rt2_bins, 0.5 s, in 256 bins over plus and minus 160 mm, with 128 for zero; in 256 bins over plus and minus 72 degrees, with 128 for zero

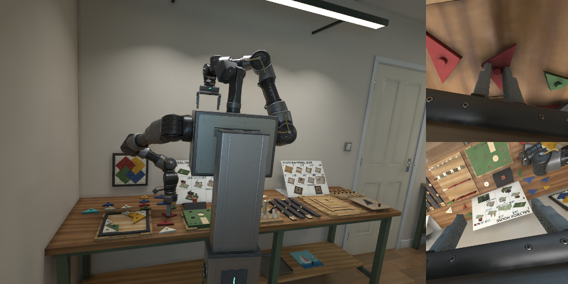R 381 66 1452, 0 0 -100, 0 100 0, 110. L 326 260 825, 0 0 -100, 98 -21 0, 20. Base. Camera -903 260 1434, 97 -18 -14, -17 -98 8

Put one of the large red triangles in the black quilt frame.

0 128 128 128 128 128 128 0 128 128 128 128 128 129 255 128 128 128
